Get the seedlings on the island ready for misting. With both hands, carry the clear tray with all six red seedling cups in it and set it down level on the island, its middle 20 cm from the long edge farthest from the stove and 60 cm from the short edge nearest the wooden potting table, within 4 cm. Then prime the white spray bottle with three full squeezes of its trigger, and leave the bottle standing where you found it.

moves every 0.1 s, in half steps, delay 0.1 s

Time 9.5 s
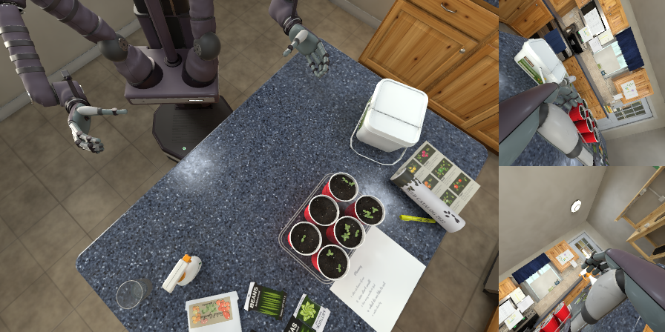C571 R406653333597497477477468408114t515476637i521609641m504609641r487610636l472611618e335611435 L549641385480493402405477522114t515524637i521391641m504391641r487390636l472389618e463613490

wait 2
Ri501500500r500488501l500497502
Ri502500500m501500500r501451491l498472508
Ri502500500m502500500r502429464l501433494
Ri502500500m502500500r504441438l505425460
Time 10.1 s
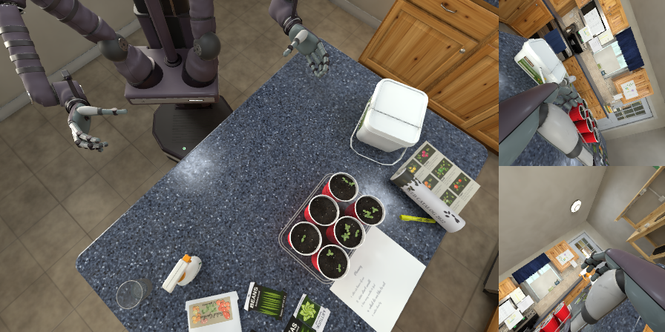C571 R406653333597497477477468408114t515476637i522609641m505609641r488575633l471592625e335611435 L549641385480493402405477522114t515524637i521391641m504391641r487390636l472389618e463613490

Rr502472451l507454439
Rl504488456
Rr501499492l502502480
Rr500500494l501502494 Lt504500500i500501500m500501500r500501500l500501501
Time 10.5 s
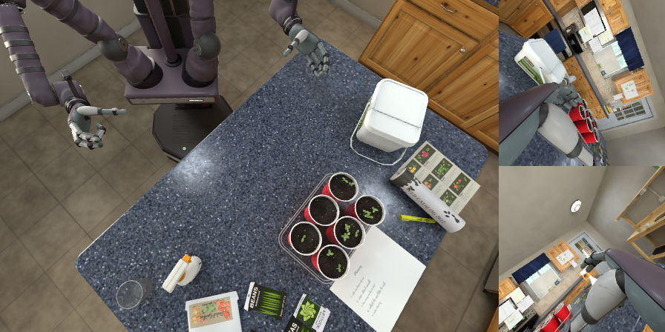C571 R406653333597497477477468408114t515475637i524609641m506609641r491532576l477530567e335611435 L549641385480493402405477522114t515524637i521391641m504391641r487390636l472389618e463613490

Lt522490501i500513501m500519500r500516501l499496497
Lt521484502i500515502r499519502l498505502
Lt516466504i500514501m499514502r496519501l496517507
Lt508455501i500510499m499518497r496519499l493517507
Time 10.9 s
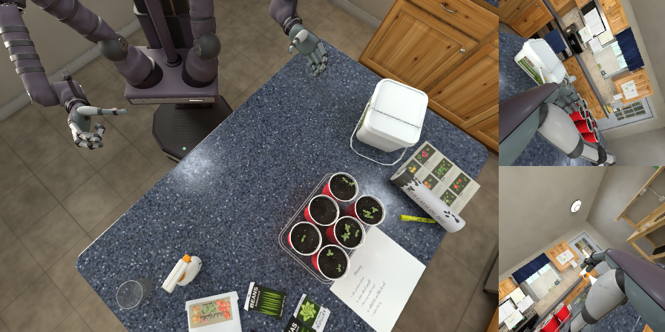C571 R406653333597497477477468408114t515475637i524609641m506609641r491532571l478532563e335611435 L549641385480493402405477522085t537507640i521405642m504409641r486409638l470395621e463613490

Lt505455498m500518497r499519498l494518505
Lt503456491i500505499m501518496r502518497l496518504
Lt501459484m501517494r503517495l497518502
Lt502466481i500501500m501516494r503517494l498518501
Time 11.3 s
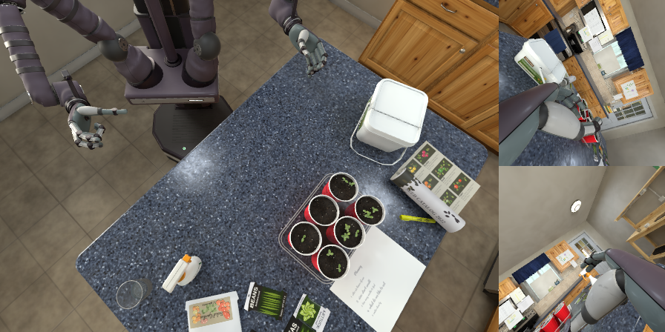C571 R406653333597497477477468408114t515475637i524609641m506609641r491532571l478532563e335611435 L549641385480493402405477522020t542455636i521413641m504429638r485430635l463416627e463613490

Lt501477481m501516493r502516493l500518500
Lt499484481m500515491r502515492l503517499
Lt498488481m500514491r502514491l505516498
Lt497491482m500513490r502514491l506515496
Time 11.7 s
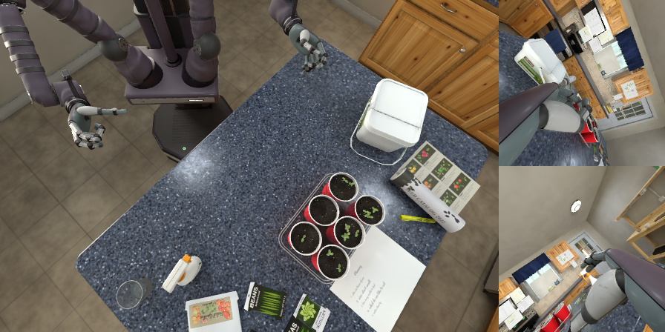C571 R406653333597497477477468408114t515475637i524609641m506609641r491532571l478532563e335611435 L549641385480493402405477522000t542423611i521413641m505450627r488451625l464440627e463613490

Lt499495488m501512489r502513490l506515495
Lt501498495m501511489r501512489l505515494
R500498500 L500498500t504499496m501510488r502511488l505514493
R500492500e500492500 L500492500t504500497m500509488r501510488l505513492e500492500
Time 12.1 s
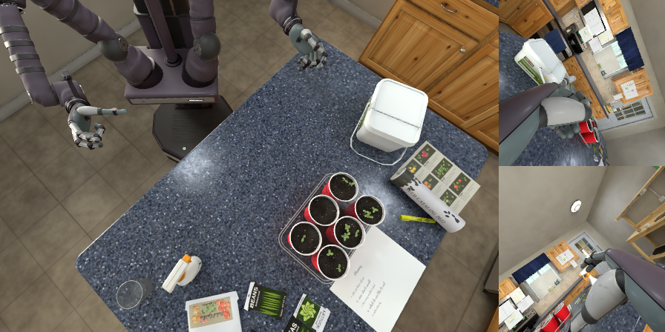C571 R406653333597497477477468408114t515475637i524609641m506609641r491532571l478532563e335611435 L549641385480493402405477522000t542416597i521413641m506465613r491468612l471459620e463613490

R499480502e500482500 L499480502t501500498m500508487r501509487l505513491e500482500
R499466502e500466500 L499466502t501500499m500507487r501508487l505512490e500466500
R499452502e499454502 L499452502m500506487r501506487l505511490e500454500
R500440500e501446506 L500440500m500505487r501505487l504508490e497448500
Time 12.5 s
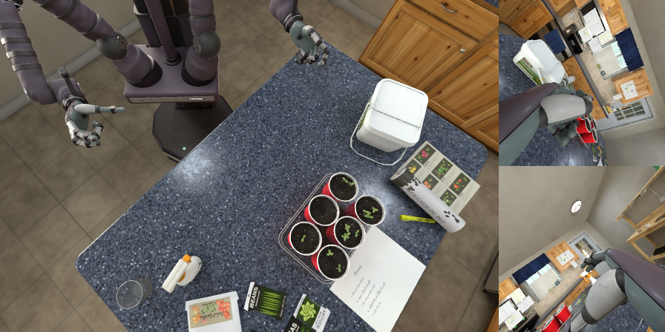C571 R406649333597497477477468408114t515475637i524609641m506609641r491532571l478532563e335609435 L549637385480493402405477522000t545416594i521413641m506476596r492479595l478476608e463610490

R500434500e501444508 L500434500t501500500m500504487r501504487l503505492e496446499
R499438502e501446506 L499436502m500501489r500503488l501503494e496446499
R499442502e500446503 L499442502t501500500m500499492r500500490l501502494e498446499
R499444502e500446500 L499446502m500497494r500499493l500502495e500446500
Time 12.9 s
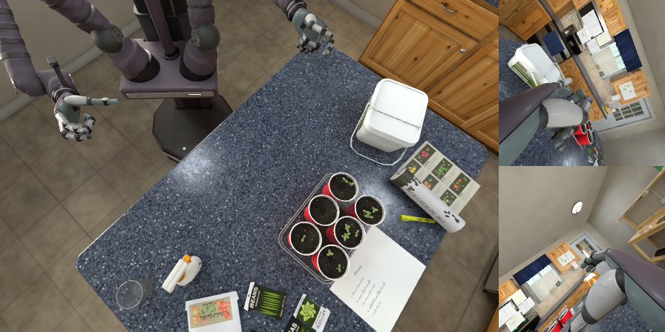C571 R406639333597497477477468408114t515475637i524609641m506609641r491532571l478532563e335600436 L549626386480493402405477521000t546416594i521413641m506480580r493484578l481483598e462601490

R500444500e500446500 L500446500m500497495r500497495l501501495e500446500
R500444500e500446500 L500444500m500497496r500497495l500501495e500446500
R500446500e500446500 L500444500m500496496r500497496l501500495e500446500
R499446502e500446500 L500446500m500496496r499497496l500500495e500446500
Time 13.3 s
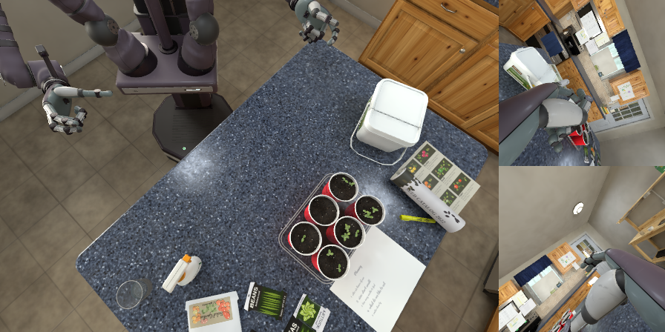C571 R406629333597497477477468408114t515475637i524609641m506609641r491532571l478532563e335591437 L549617385480493402405477521000t547415594i521413641m506476574r493481571l482485591e462592490

R499448502e500446500 L499448502m500496496r499496496l500500495e500446500
R499446502e500446500 L499448502m500496496r499496496l500500495e500446500
R500448500e500446497 L499446502t499500500m500496497r500496496l500500495e502446501
R500446500e500446497 L500444500m500498498r500496497l500499495e502446501
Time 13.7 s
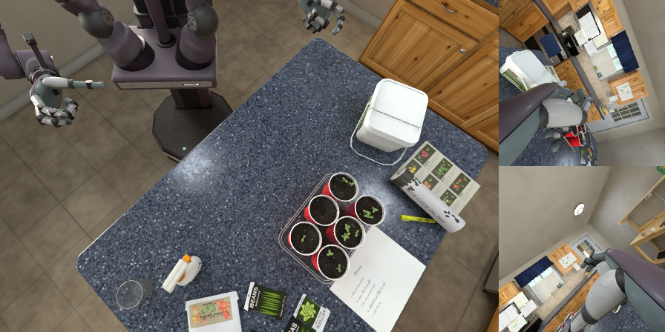C571 R406621333597497477477468408114t515475637i524609641m506609641r491532571l478532563e335582437 L549608386480493402405477521000t547415594i521413641m506470569r492476565l482484584e462583490

R500446500e500446497 L500446500r500496497l500499495e502446501
R499452502e499446494 L500452500r499497498l500499495e503446500
R499464502e499454492 L499464502l500499495e504452501
R499480502e499470492 L497478500l500499495e504468501
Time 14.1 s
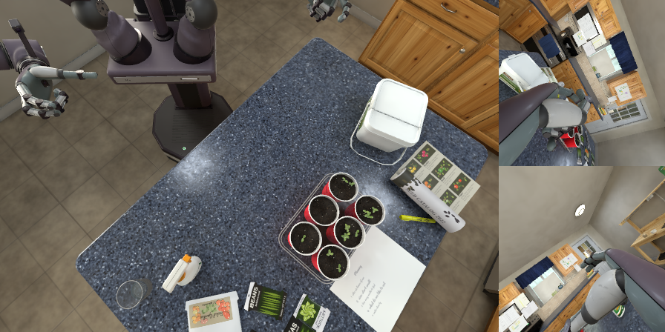C571 R406612333597497477477468408114t515475637i524609641m506609641r491532571l478532563e335573436 L549600385480493402405477521000t546415594i521413641m506469567r491471561l482483578e462574490

R500490500 Ll500498495
R500496500 L500496500t499500500l500498496
Ll500498496
Ll499498496
Ll499498496
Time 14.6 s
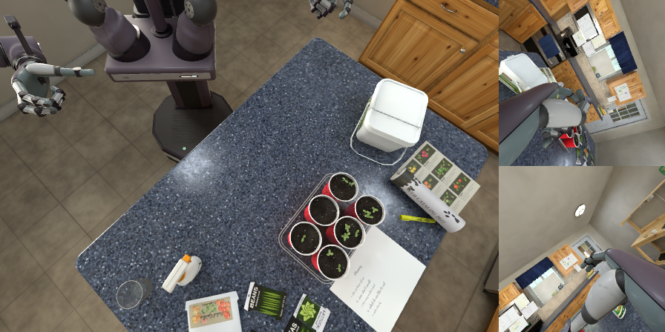C571 R406610333597497477477468408114t515475637i524609641m506609641r491532571l478532563e335569435 L549598385480493402405477522000t545415594i521413641m506469567r491471561l482480569e463570490

L499498502t499500500l499498496
L498500496501500498500l500497496
L495506484508498493500l500497496
L491516468515498486500l499497496
L487524451524498478500l499497496
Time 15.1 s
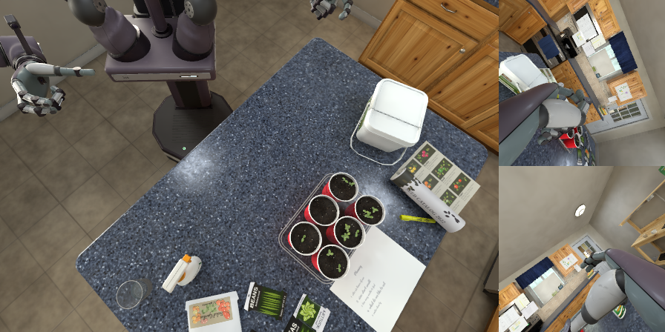C571 R406610333597497477477468408114t515475637i524609641m506609641r491532571l478532563e335569435 L549599384480495402405478521000t544415594i521413641m506469567r491471561l481476563e463570490

L483530435530496473500l499497496
L480534426533496469500l499497497
L480538423534494468500l499497497
L478538422537496467500l499497497
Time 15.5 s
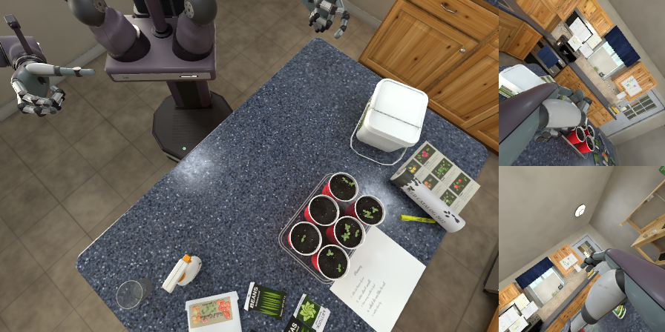C571 R406610333597497476477468408114t515475637i524609641m506609641r491532571l478532563e335569435 L547605373482515403402490516000t544415594i521413641m506469567r491471561l479472558e465569487

L479540420537496467500
L480542419537496467500
L479548417535498466500
L480554416535500466500
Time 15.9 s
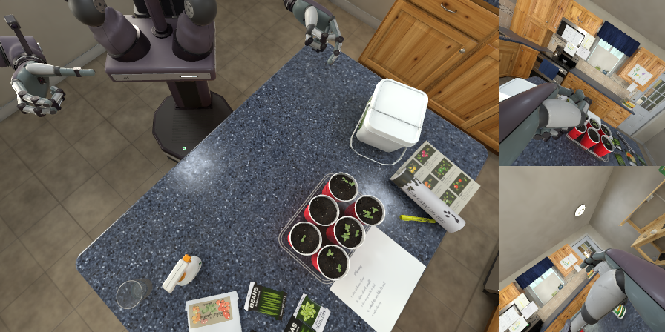C571 R406610333597497476477468408114t515475637i524609641m506609641r491532571l478532563e335569435 L544614360490538408401506514000t544415594i521413641m506469567r491471561l479470556e469567481

L480560413535502466500
L482566410535502466500
L482574407534504468500
L481580404534506468500
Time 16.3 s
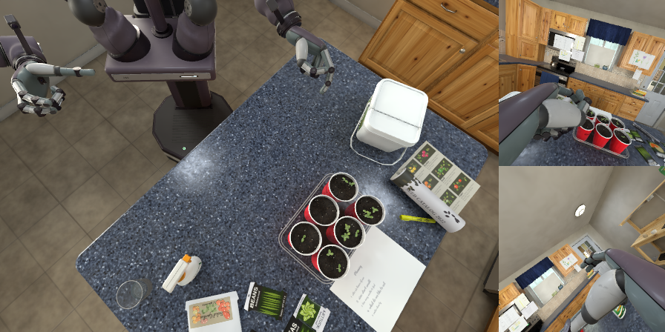C571 R406610333597497476477468408114t515475637i524609641m506609641r491532571l478532563e335569435 L541625345498557418404522518000t544415594i521413641m506469567r491471561l479470556e481566473

L481586404535508469500
L483592405535510469500
L483594405534512470500
L484598407533514472500
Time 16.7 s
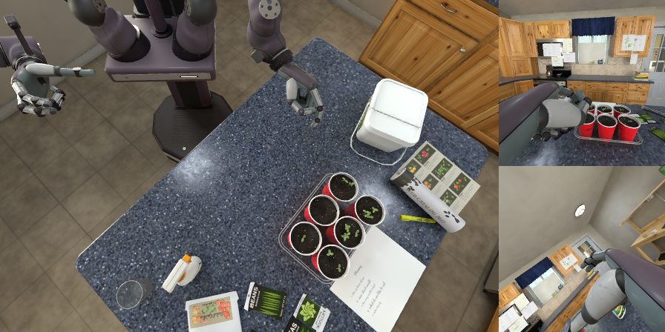C571 R406610333597497476477468408114t515475637i524609641m506609641r491532571l478532563e335569435 L539641330506573432410534529000t544415594i521413641m506469567r491471561l479470556e492567455

L486600408532514474500
L488602409532514474500
L486602411529514474500
L486604411529514474500
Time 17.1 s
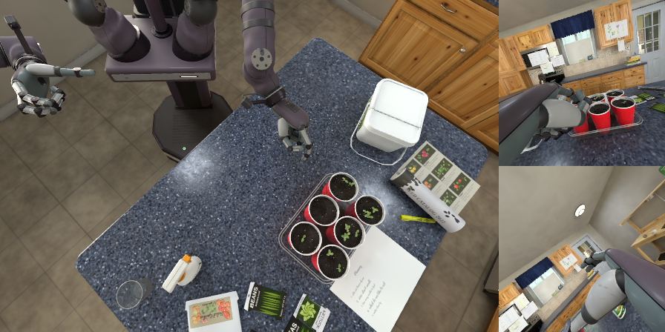C571 R406610333597497476477468408114t515475637i524609641m506609641r491532571l478532563e335569435 L537659314513583446419540543000t544415594i521413641m506469567r491471561l479470556e501573434

L486602411531516475500
L487600413529516477500
L488592419527514477500
L490582433523512479500
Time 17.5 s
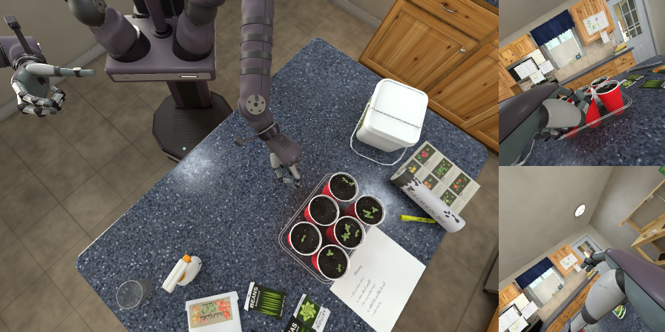C571 R406610333597497476477468408114t515475637i524609641m506609641r491532571l478532563e335569435 L535677300521589460430542558000t544415594i521413641m506469567r491471561l479470556e505584414

L490566446519510484500
L494548461514508488500
L496532472509504492500
L498516486504502495500
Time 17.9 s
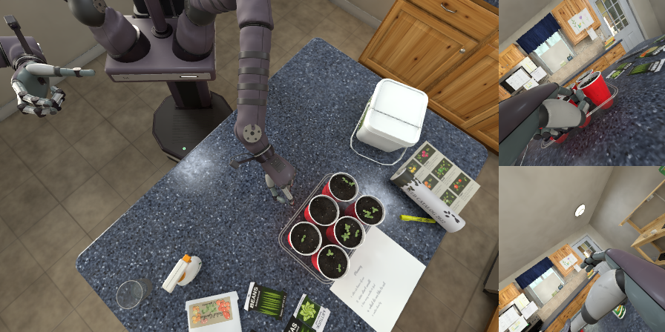C571 R406610333597497476477468408114t515475637i524609641m506609641r491532571l478532563e335569435 L534688291527591469437541566000t544415594i521413641m506469567r491471561l479470556e505594400

hold
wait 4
L500496503
L499496504
hold
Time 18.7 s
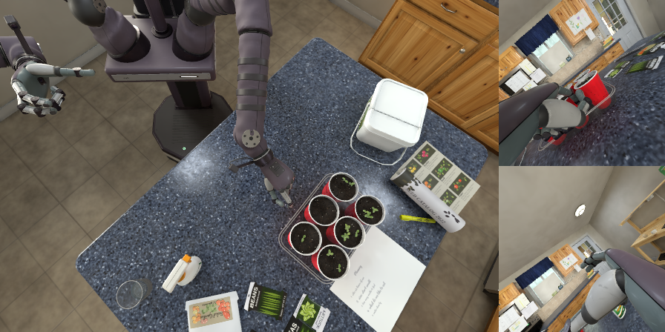C571 R406610333597497477477468408114t515475637i524609641m506609641r491532571l478532563e335569435 L534690289528591470438541567000t544415594i521413641m506469567r491471561l479470556e504596398

hold
hold
L517506487
L535516473
L552528459
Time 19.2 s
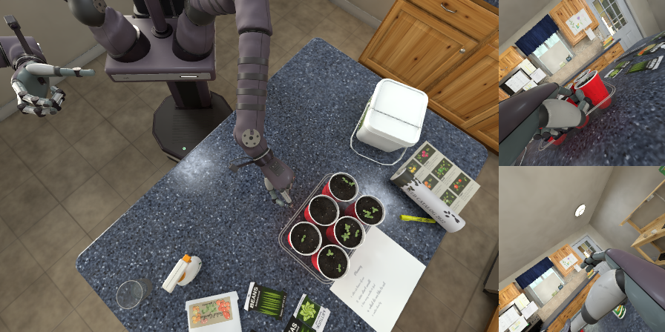C571 R406610333597497477477468408114t515475637i524609641m506609641r491532571l478532563e335569435 L535690289528591470438541567000t544415594i521413641m506469567r491471561l479470556e505597396

L556536454
L544544463
L529550477
L509548494
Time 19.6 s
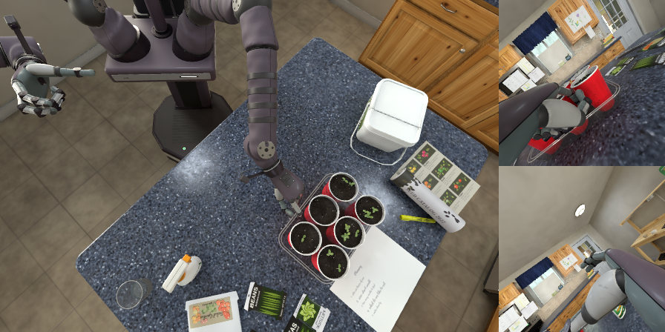C571 R406610333597497476477468408114t515475637i524609641m506609641r491532571l478532563e335569435 L543696282528591470438541567000t544415594i521413641m506469567r491471561l479470556e507604392

L493540510500502500500
L478522526500504500500
L468510541500508500500
L459502556500510500500i500504500
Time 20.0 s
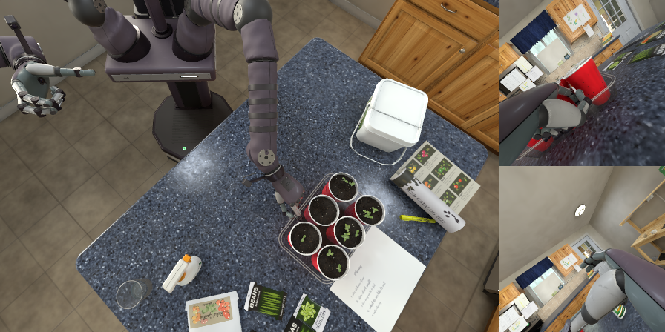C571 R406610333597497477477468408114t515475637i524609641m506609641r491532571l478532563e335569436 L544703282528591470438541567000t544415594i521410641m506469567r491471561l479470556e507608390

L453500567500512500500i500512499
L451500576502514501500i500515499
L454500580502514501500
L458500584502514501500e512460548
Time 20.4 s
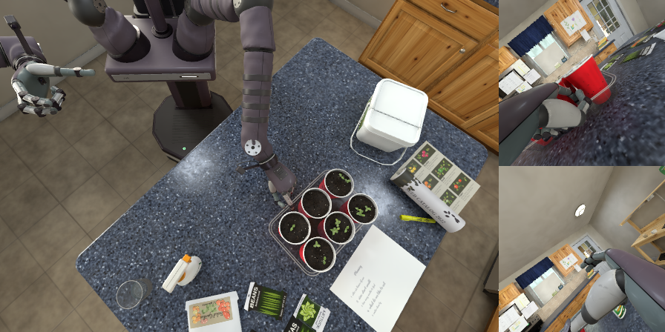C571 R406610333597497477477468408114t515475637i524609641m506609641r491532571l478532563e335569435 L537703292526591468443541571000t544415594i521411640m506469567r491471561l479470556e507601395

L464500586503514502500
L470500587503514502500
L476500589503514502500
L481502590502514501500
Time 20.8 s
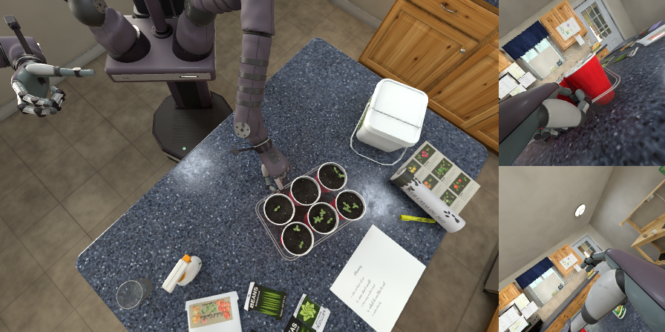C571 R406610333597497477477468408114t515475637i524609641m506609641r491532571l478532563e335569435 L531703305523591467448541575000t544415594i521414640m506469567r491471561l479470556e509594403

L486500587502512501500
L491494580502512501500
L497484572502510501500
L504458562
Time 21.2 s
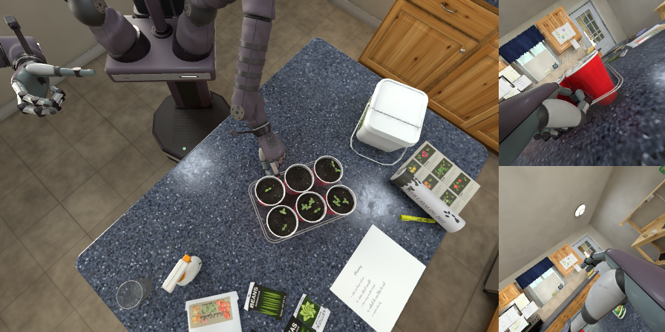C571 R406610333597497477477468408114t515475637i524609641m506609641r491532571l478532563e335569435 L529703318520592465454540579000t544415594i521415640m506469567r491471561l479470556e510588412

L510432557
L516422569
L520430587
L521444593
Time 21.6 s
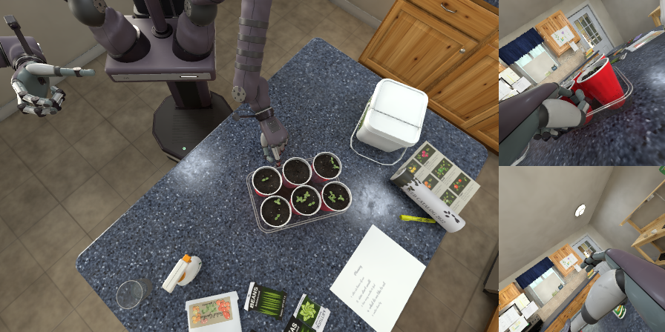C571 R406610333597497477477468408114t515475637i524609641m506609641r491532571l478532563e335569435 L530694329519592465456540581000t544415594i521421640m506469567r491471561l479470556e507580423

L520454584
L514466565
L510476547
L504486528
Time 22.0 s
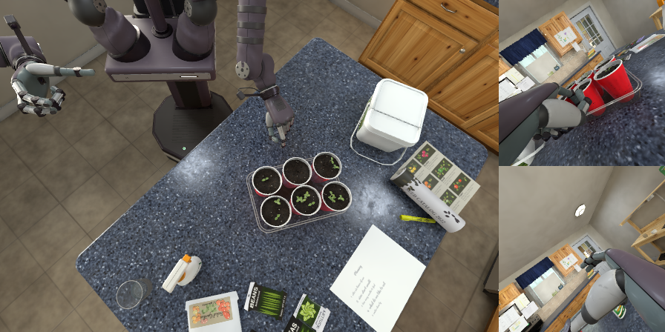C571 R406610333597497477477468408114t515475637i524609641m506609641r491532571l478532563e335569435 L534686343519592465456540581000t544415594i521422640m506469567r491471561l479470556e502573438

hold
hold
hold
hold
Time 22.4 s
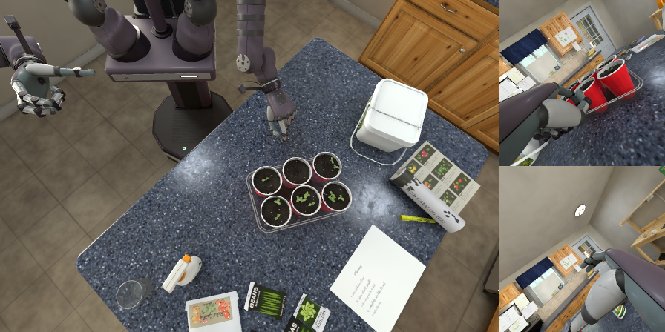C571 R406610333597497477477468408114t515475637i524609641m506609641r491532571l478532563e335569435 L534684346519592465456539581000t544415594i521422640m506469567r491471561l479470556e500572441

Lt501502503i500499501m500500501
Lt504514520i500491502m500500514
Lt499550544i501481502m499487548r500499503l500500502
Lt488581544i502474500m500455566r501499505l500499504
Lt475584524i502479499m500431554r501499506l500499505
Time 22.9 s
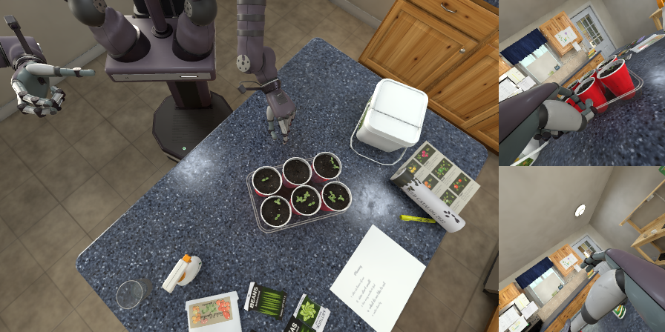C571 R406610333597497477477468408114t515475637i524609641m506609641r491532571l478532563e335569435 L534684346519592465456539581016t544461637i522402642m505457616r491470564l479470558e500572441

L500498503t477557503r500498505l499499505
Lt484532494r500498504
Lt490515495m501483500
hold
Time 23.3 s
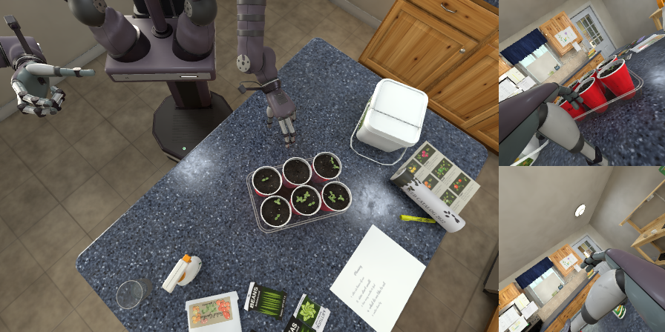C571 R406610333597497477477468408114t515475637i524609641m506609641r491532571l478532563e335569435 L534684346519592465456539581109t520520639i523391641m506401641r491468569l478469563e500572441

hold
L499498502
hold
hold
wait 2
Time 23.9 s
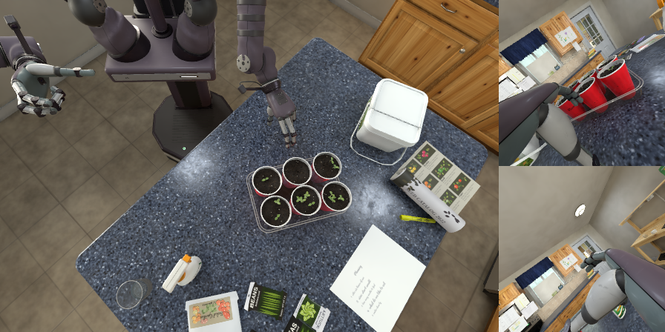C571 R406610333597497477477468408114t515475637i524609641m506609641r491532571l478532563e335569435 L534684346519592465456539581114t516524637i523391641m507390641r492468570l478469563e500572441

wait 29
R513508492506498502500t500504502i500496500m500495500 L513490499498496506500t499492502i500504500m500505500
R527520480512496504500t500511502i500488500m500488500 L528480496496492512500t499482503i500511500m500512500
R549534464521494505500t500511502i500488500m500488500 L548470493492488521500t500483502i500511500m500512500
R564546450527494507500t500513501i500489500m500488500 L560462489490484527500t500488500i500511499m500512500
R574554443531492508500t500513500i500488500m500488500 L569456487487482531500t500493500i500511500m500512500
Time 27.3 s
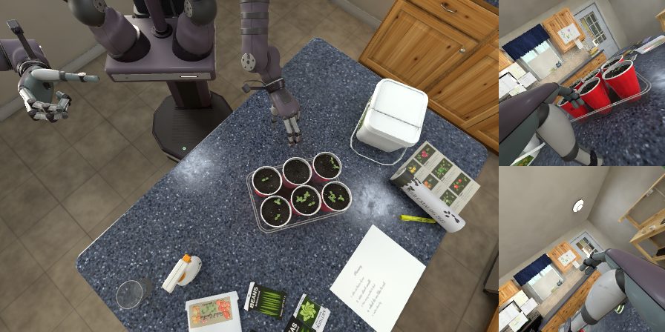C571 R411614329598500479480475405096t515486640i524597641m506598641r491532571l478532563e335570428 L539681345513592464449538577090t515507640i523402641m507402640r492468570l478469563e501572442

R579558439534492510500t500512500i500488500m500488500 L575452486485480534500t500489500i501512500m500512500
R584560440534494510500t500510500i500488500m500488500 L578450485485480534500t500488500i501512500m500512500
R585560441533496512500t500512500i500488500m500488500e534520420 L579450486487478535500t500489500i500512500m500512500
R588562445533498512500t500512500i500488500m500488500 L579452486487478535500t500492500i500512500m500512500
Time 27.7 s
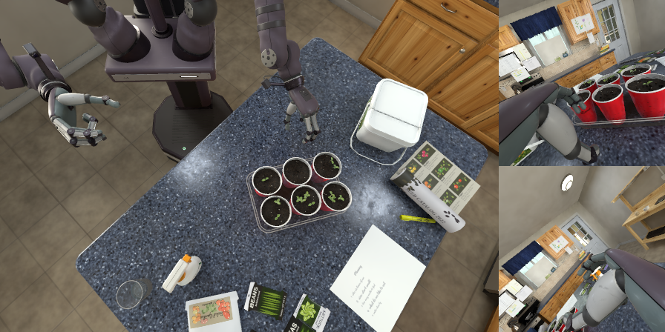C571 R423624319598508484485491402069t515500640i524584641m506584641r491532571l478532563e337573418 L549675342501591458436533569066t515496640i524415641m507416641r492468570l478469563e501572443

R586562447532500511500i500488500m500488500 L578454485487478535500t500495500i500512500m500512500
R588564451531502513500t500505500i500488500m500488500 L577458487487478535500t500496500i500512500m500512500
R590564452531504513500t500504500i500494500m500495500 L575460486486480537500t500496500i500505500m500505500
R592564456529508511500t500505500i500496500m500496500 L575466486486480537500t500495500i500505500m500504500
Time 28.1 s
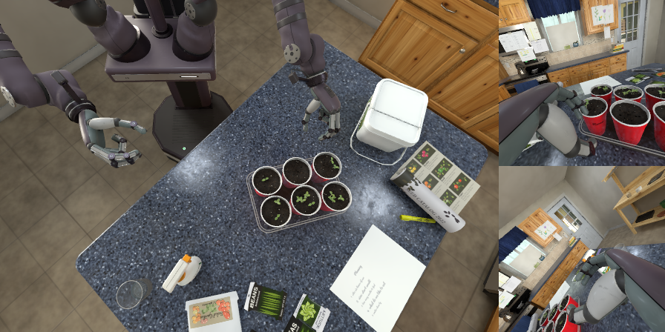C571 R438635310598517488486509401042t515512640i524569641m506569641r491532571l478532563e344577404 L562667338488586451422523558042t515488640i524431641m507431641r492468570l478469563e504574442

R591564458528510513500t500506500 L576472484486480537500t500499500i500501500m500501500
R592566463526512512500t500505499i499494498m500494498r500501498l500500499 L571480481488482536500t501494499i499507499m500507498r500500499l500500499e549534487
R590566465526514512500t500503500i500499500m500499500r500501500l500499500 L571488481490482537500t500497500i500501500m500501500r499500500l501500500
R591570468526516512500i500501500 L569500481492484538500t501488498i499506498m500505498r500500499l500500499
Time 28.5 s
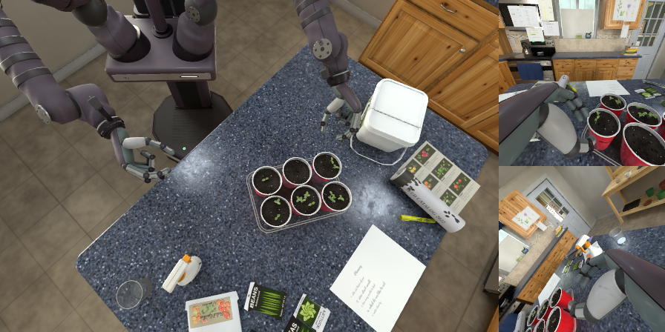C571 R454647302596526487481524405031t515518640i524564640m506564640r491532570l478532563e353583392 L574662335477579443412509548033t515484640i524436641m506436640r492468570l478469563e512578440

R591570470524518511500r500500501 L570510479492484538500t500499500i500498500m500497501r500500501l500500501
R591572475524520511500 L565524476493486540500
R591574480523524512500l500501500 L563536475495488541500t499505501
R589576484522528511500 L559550474495490541500
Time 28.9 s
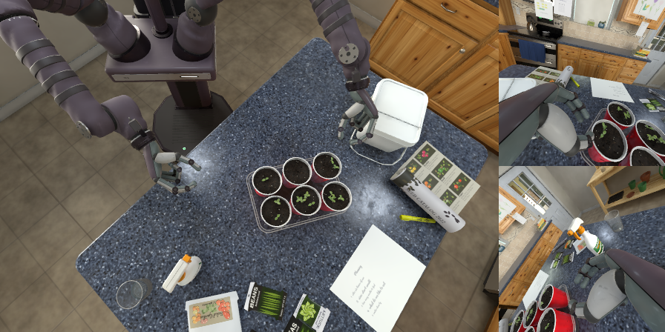C571 R469659297593534483471536412030t515519640i524565640m506564641r491533570l478531563e369588385 L586663331465569437409490539027t516478639i523437640m507436640r491468570l478469563e522587436

R588578488521530513500 L557562470496492542500
R587578490517530510500 L552572466496492542500
R588578488516530509500 L544578458496494542500
R585572483511524508500 L522578449497494535500
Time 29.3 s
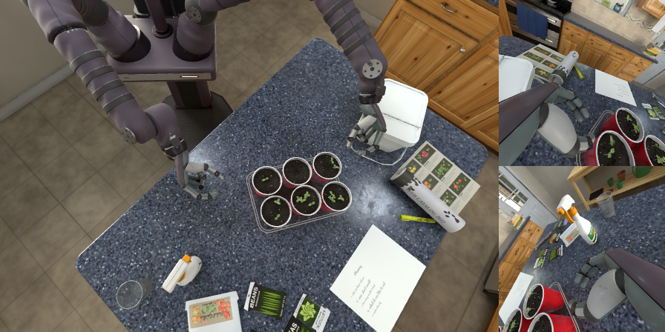C571 R484673293587542474455545423030t515519640i524565640m506564641r491533570l478532563e392595384 L595672325452558434412468535030t515481640i523436640m507435640r491468570l478468563e533602429

R580564479508516506500 L500574443498496526500
R569550477 L480560443499496514500
R557540480502504501500 L471544449
R542528484 L470528460
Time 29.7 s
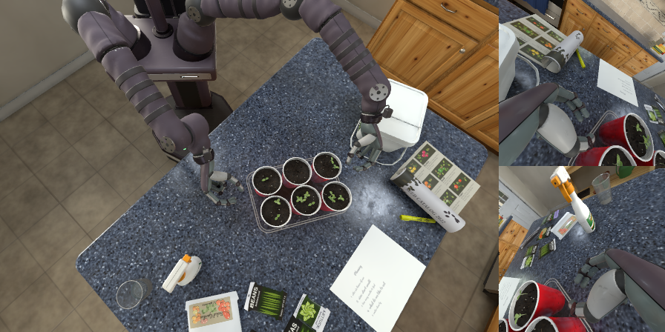C571 R498685289582548468445547431030t515519640i524565640m506564641r491533570l478532563e407608382 L597685316445548432418453534030t515481640i523436640m507435640r491468570l478468563e538618419

R530518490 L477518473
R516510495 L485510487
R507502498
R500498500
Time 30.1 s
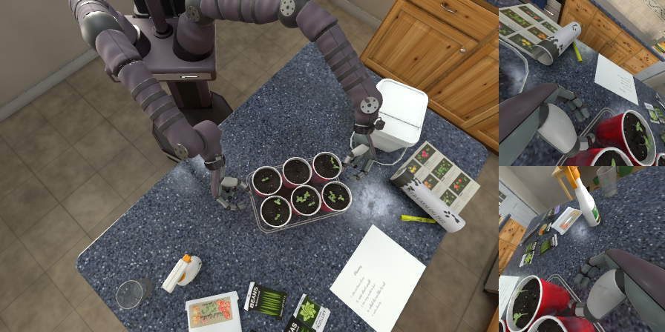C571 R505690287581548467445547431030t515519640i524565640m506564641r491533570l478532563e412617380 L593689310445547431418453533030t515481640i523436640m507435640r491468570l478468563e537621415

hold
L496496502
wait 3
R495496504 L496496502
L494494501
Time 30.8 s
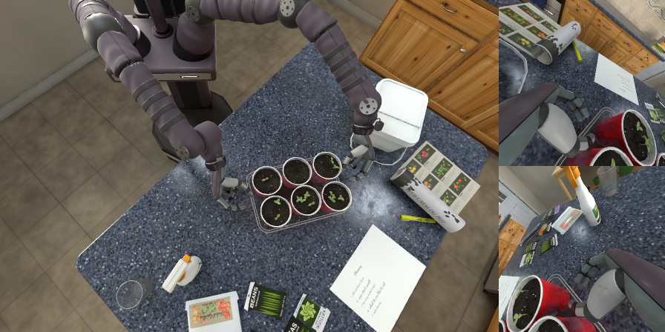C571 R505690286581548467445547431030t515519640i524565640m506564641r491533570l478532563e412617380 L593690310445547431418453533030t515481640i523436640m507435640r491468570l478468563e537620415

hold
R498496503 L496496502
hold
hold
R507510500 L491510496
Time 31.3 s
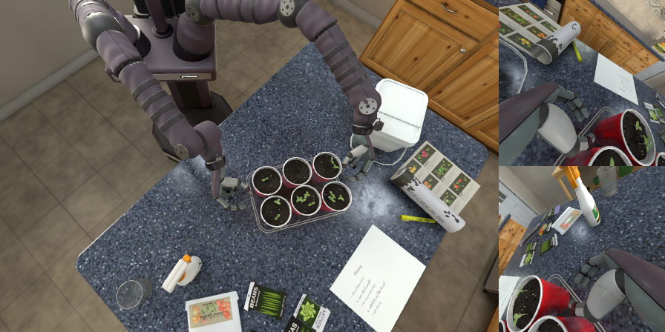C571 R505690287582548467445547431030t515519640i524565640m506564641r491533570l478532563e411617380 L593689309445547431418453533030t515481640i523436640m507435640r491468570l478468563e537620415

R517524497 L486524489
R525538496 L482536484
R528542496 L482540484
R524540498 L482538487
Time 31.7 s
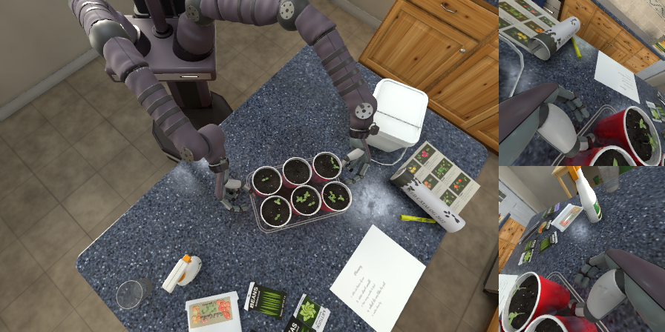C571 R508694286581548467445547431030t515519640i524565640m506564641r491533570l478532563e413621379 L591694307445547431418453533030t515481640i523436640m507435640r491468570l478468563e537622414

R519536501 L483534490
R512528501 L486528495
R508522503 L488522499
hold
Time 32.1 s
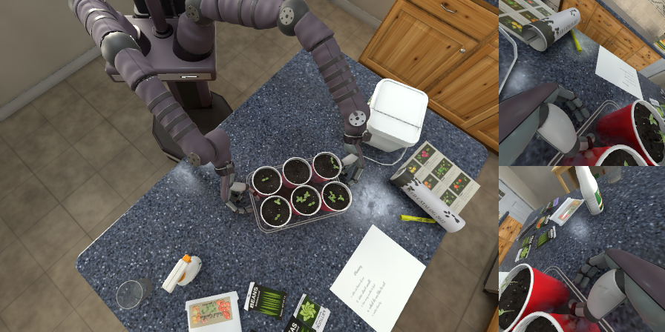C571 R512700285581548467445547431030t515519640i524565640m506564641r491533570l478532563e416629378 L589700305445547431418453533030t515481640i523436640m507435640r491468570l478468563e537625413

hold
L496500502
R498498503
hold
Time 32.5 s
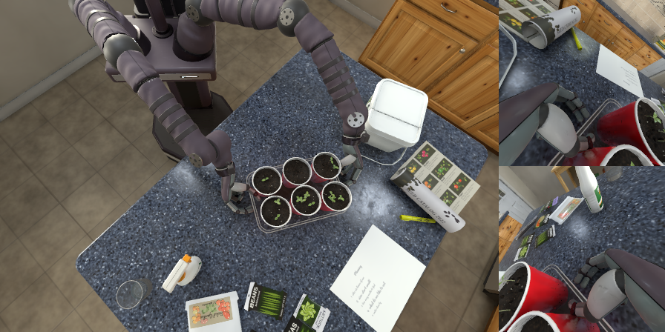C571 R512701285582548467445547431030t515519640i524565640m506564641r491533570l478532563e417631378 L588701305445547431418453533030t515481640i523436640m507435640r491468570l478468563e537625413

hold
Rt500506500i500495500m500495500 Lt500494500i500504500m500505500
hold
Rt500506500i500495500m500495500 Lt500494500i500504500m500505500
Rt500505500i500495500m500495500 Lt500495500i500504500m500505500
